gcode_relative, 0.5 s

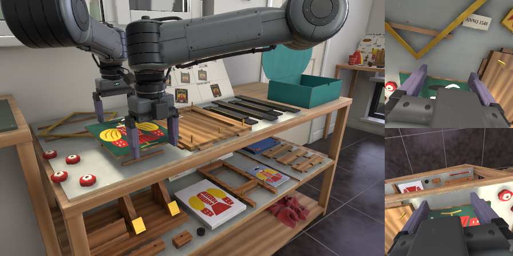R 43 111 67, -1 -1 -100, -58 82 0, 94. L 271 252 70, 2 2 -100, 58 -82 0, 94. Base. Camera -508 46 326, 93 -4 -36, -5 -100 -1

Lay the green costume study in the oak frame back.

T1 G91 G1 X54.9 Y-57.6 Z10.4
T2 G91 G1 X55.3 Y-57.3 Z10.5
